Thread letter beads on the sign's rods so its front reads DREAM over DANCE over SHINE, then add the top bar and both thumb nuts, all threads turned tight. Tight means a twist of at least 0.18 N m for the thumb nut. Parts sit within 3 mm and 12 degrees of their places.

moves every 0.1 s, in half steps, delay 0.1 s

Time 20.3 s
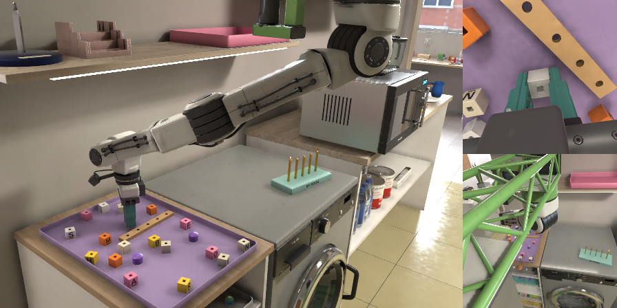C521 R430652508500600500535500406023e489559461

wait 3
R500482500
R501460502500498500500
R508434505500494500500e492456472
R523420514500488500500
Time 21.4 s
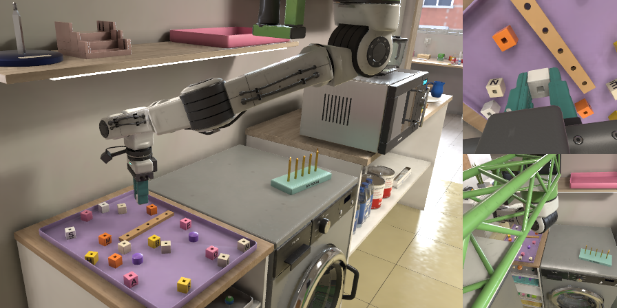C521 R443635516499600500552501415023e488549452

R598482562499460498500e496492505
R598482562502462499500e496500509
R599482560502462499500e494504518
R599482560499462498500
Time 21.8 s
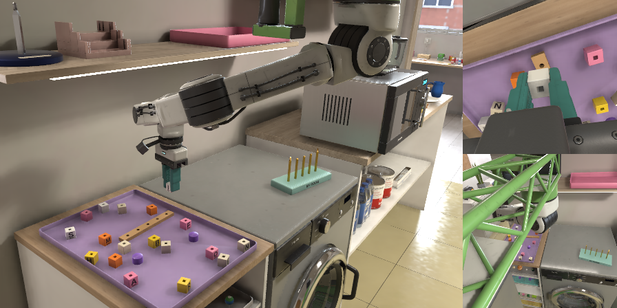C521 R463631528499600500574501433023e487548454

R597482561499462498500
R597480561500460500500
R597480561500460500500
R596482559499462498500e491516555
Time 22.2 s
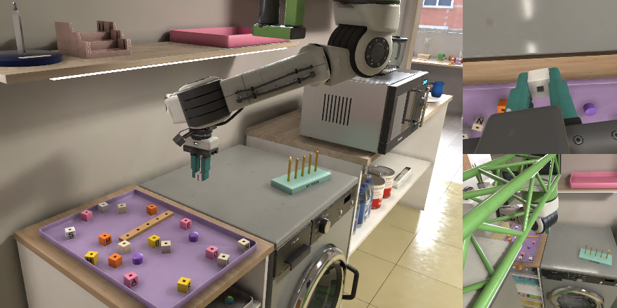C521 R484627541499600500590501456023e486552462

R597482561499462498500e492518563
R597482561500460500500e496522570
R597482561500460500500e500528577
R597482561502462499500e504528580
